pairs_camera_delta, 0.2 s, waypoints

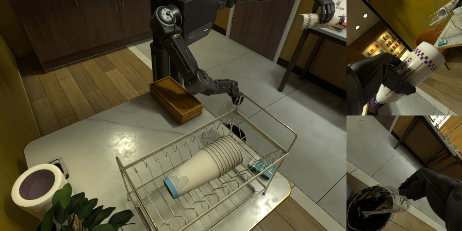R 382 -84 1365, -1 70 71, 84 -38 38, 0, tips 12 38 104, 19 44 106, 3 40 106, -11 39 102, -23 39 92. L 660 -430 997, 3 92 40, -5 -40 92, 52, tips 13 -5 105, 18 -70 106, 3 -70 105, -11 -70 102, -22 -69 91. Base. Camera 1509, 0 -70 -71

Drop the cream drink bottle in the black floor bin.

R: position x=+1 y=+52 z=+48 rotation rx=+0.1 ry=-2.6 rz=-3.3 thumb thumb_x=+8 thumb_y=+40 thumb_z=-29 index index_x=-4 index_y=-26 index_z=-14 middle middle_x=+3 middle_y=-14 middle_z=-8 ring ring_x=+0 ring_y=+0 ring_z=+0 little little_x=+0 little_y=+1 little_z=+0 | L: position x=-1 y=+0 z=+0 grip=-14 thumb thumb_x=-2 thumb_y=-20 thumb_z=-2 index index_x=+0 index_y=+9 index_z=+0 middle middle_x=+0 middle_y=+4 middle_z=+0 ring ring_x=+1 ring_y=+3 ring_z=+0 little little_x=+0 little_y=+1 little_z=+0 | base forward=+0 left=+0 turn_left=+0.0
